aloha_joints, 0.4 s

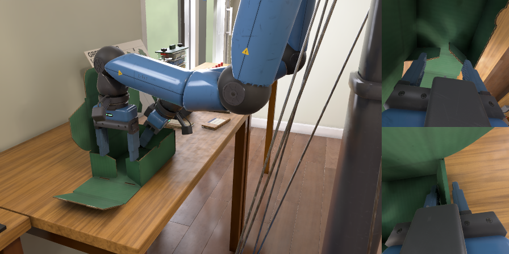R joints -31 -5 89 -26 -59 41, 479 -70 34, 57 -9 -82, -5 -100 8, 29. L joints -13 5 94 0 -99 -80, 458 128 82, 0 -1 -100, -100 4 0, 74. Torso joints 783. Base. Camera 60 785 439, 28 -89 -36, -95 -30 0
[-0.222, 0.092, 1.643, 0.007, -1.735, -1.389, 0.79, -0.546, -0.079, 1.558, -0.449, -1.038, 0.712, 0.31, 0.783, 0.000, 0.000, 0.000]

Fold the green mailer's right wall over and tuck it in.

[-0.220, 0.087, 1.614, 0.003, -1.700, -1.394, 0.80, -0.540, -0.079, 1.557, -0.451, -1.039, 0.702, 0.26, 0.782, 0.000, 0.000, 0.000]
